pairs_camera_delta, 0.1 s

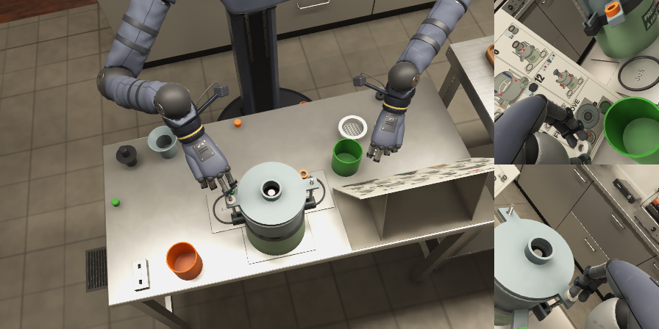R -60 31 1005, 10 49 87, 55 70 -46, 44, tips 15 17 124, 24 76 125, 6 76 125, -10 40 66, -21 39 59. L 351 -38 1194, 9 47 88, 33 -84 42, 13, tips 15 -32 124, 24 -60 125, 6 -60 125, -10 -40 58, -21 -40 53. Base. Camera 1178, -9 -47 -88

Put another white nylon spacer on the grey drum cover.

R: position x=-21 y=-34 z=+36 rotation rx=-0.3 ry=-1.6 rz=-3.1 grip=+1 thumb thumb_x=+0 thumb_y=+0 thumb_z=+0 ring ring_x=+0 ring_y=+0 ring_z=+0 little little_x=+1 little_y=+1 little_z=+0 | L: position x=-30 y=-2 z=-47 rotation rx=+0.2 ry=+0.0 rz=+0.1 grip=-13 thumb thumb_x=+1 thumb_y=-11 thumb_z=-3 index index_x=-1 index_y=+5 index_z=-2 middle middle_x=+0 middle_y=+6 middle_z=-2 ring ring_x=+0 ring_y=-1 ring_z=-2 little little_x=+0 little_y=-1 little_z=-1 | base forward=+0 left=+0 turn_left=+0.0
